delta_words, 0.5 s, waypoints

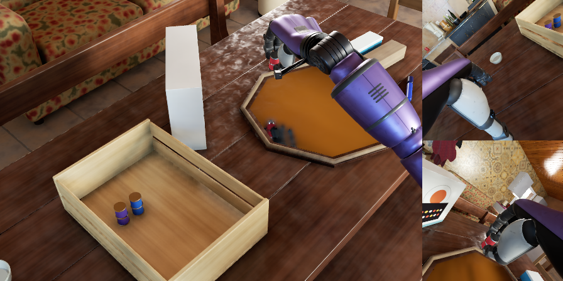R 161 864 1328, -15 86 48, -27 -51 82, 19, tips 26 56 217, 37 106 219, 7 97 219, -21 97 212, -48 101 191. L -377 889 368, 0 100 -1, 72 -1 -69, 168, tips 26 19 216, 37 -182 218, 7 -183 219, -22 -184 213, -49 -181 180. Camera 1790, -3 67 74, 100 5 0

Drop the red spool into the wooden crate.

R left 25 up 13 near 118 tipnear 4 ccw 5 tipright 2 close 15t500512497i499491498m501498500l500499500 L up 1 tipaway 0
